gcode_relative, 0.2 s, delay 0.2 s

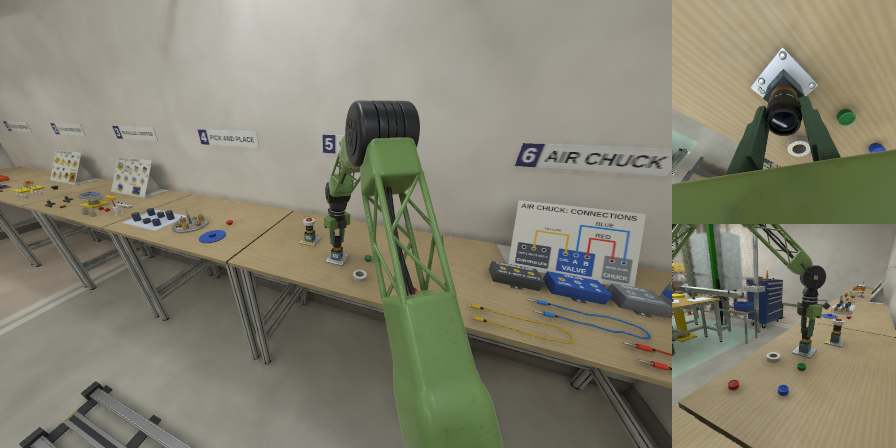R 893 121 89, 0 0 -100, 54 -84 0, 39. Base. Camera 31 188 639, 88 -6 -46, -7 -100 0

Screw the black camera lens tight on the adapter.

G91 G1 X0.0 Y-0.4 Z0.0 A0.0 B0.0 C-17.4 S32.6
